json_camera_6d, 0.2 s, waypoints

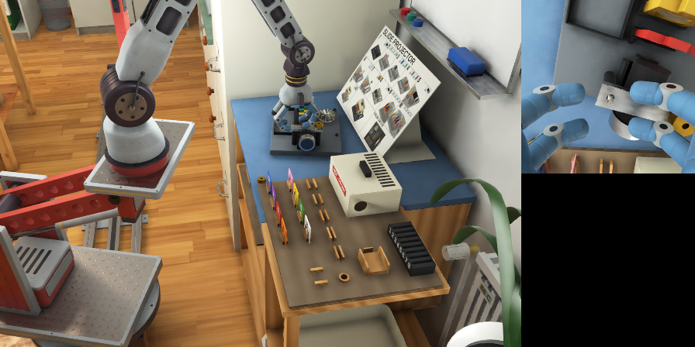R 103 -143 1557, 1 79 62, 97 -16 19, 36, tips 18 -26 131, 18 26 130, -18 26 131, -18 -26 131. Base. Camera 924, -1 -79 -61
{"arm": {"position": [0.103, -0.143, 1.557], "rotation": [-0.252, -0.594, 0.764, 0.968, -0.164, 0.192], "gripper": 0.036, "thumb": [0.018, -0.026, 0.131], "index": [0.018, 0.026, 0.130], "middle": [-0.018, 0.026, 0.131], "ring": [-0.018, -0.026, 0.131]}, "base": [0.000, 0.000, 0.000]}

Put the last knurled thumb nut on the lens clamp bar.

{"arm": {"position": [0.107, -0.137, 1.550], "rotation": [-0.274, -0.591, 0.759, 0.962, -0.177, 0.210], "gripper": 0.036, "thumb": [0.018, -0.026, 0.131], "index": [0.018, 0.026, 0.130], "middle": [-0.018, 0.026, 0.131], "ring": [-0.018, -0.026, 0.131]}, "base": [0.000, 0.000, 0.000]}
